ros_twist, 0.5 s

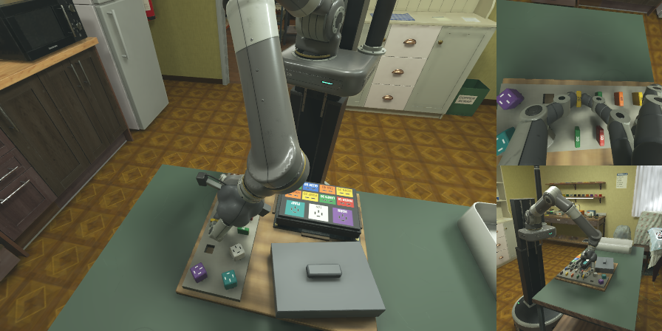R 639 17 66, 8 -51 -86, -95 -30 9, 3, tips 0 -15 175, 30 119 162, 0 11 177, -30 119 162. Base. Camera 898 282 580, -61 -41 -68, -54 84 -1

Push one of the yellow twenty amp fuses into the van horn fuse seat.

twist: {linear: {x: -0.095, y: 0.091, z: 0.121}, angular: {x: 0.00, y: 0.00, z: 0.00}}
gripper: {position: 0.000}
thumb: {thumb_x: 0.000, thumb_y: 0.004, thumb_z: -0.003}
index: {index_x: 0.000, index_y: -0.017, index_z: 0.014}
middle: {middle_x: 0.000, middle_y: -0.006, middle_z: -0.004}
ring: {ring_x: 0.000, ring_y: -0.017, ring_z: 0.014}
cmd_vel: {linear: {x: 0.000, y: 0.000}, angular: {z: 0.000}}
